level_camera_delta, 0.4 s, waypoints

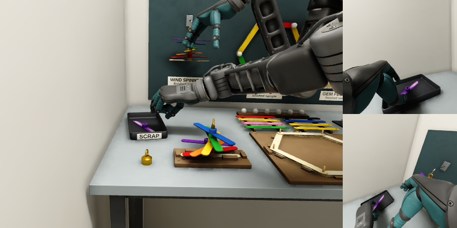R 89 32 799, -28 92 -27, -69 0 73, 96, tips 15 -12 123, 21 106 124, 4 106 125, -13 107 122. L -23 237 745, -41 82 39, 91 36 19, 19, tips 15 -23 124, 16 -71 125, 6 -44 74, -10 -40 66. Camera 300, 1 31 95, 100 -3 0

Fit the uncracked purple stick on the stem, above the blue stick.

R500500500 L544502483461528519501t500500500i500500500m500500500r500500500
